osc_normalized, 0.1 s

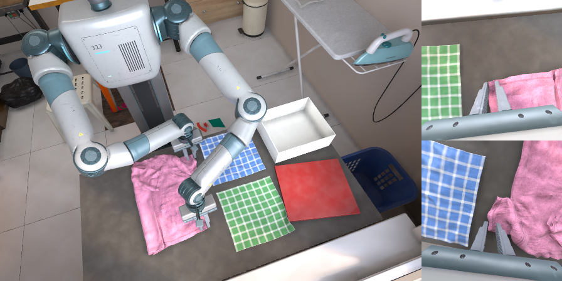R 360 152 14, 0 0 -100, 11 -99 0, 23. L 686 129 16, 21 2 -98, 10 -99 0, 19. Base. Camera 948 153 1048, -53 9 -85, 28 96 -7

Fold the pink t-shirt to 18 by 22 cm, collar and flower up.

[0.001, -0.003, 0.000, 0.000, 0.000, 0.000, 0.73, -0.003, -0.009, 0.000, -0.006, 0.001, -0.001, 0.78, 0.000, 0.000, 0.000]
